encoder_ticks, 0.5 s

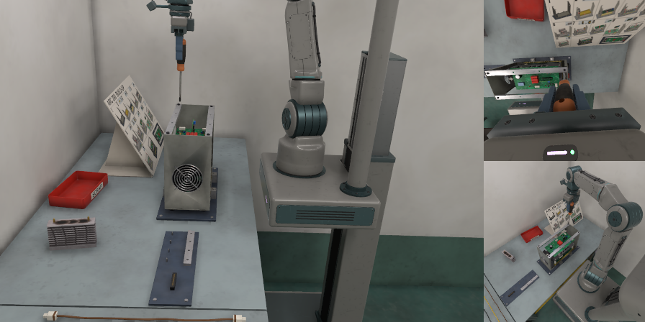R joints 77 10 59 92 -9 82 -19, 448 -184 414, 1 0 -100, 3 -100 0, 33. Torso joints 505. Base. Camera 320 1250 639, -6 -92 -38, -100 4 6
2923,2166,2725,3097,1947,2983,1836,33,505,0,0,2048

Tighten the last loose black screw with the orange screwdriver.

3000,2202,2841,3097,1906,2993,1236,23,505,0,0,2048
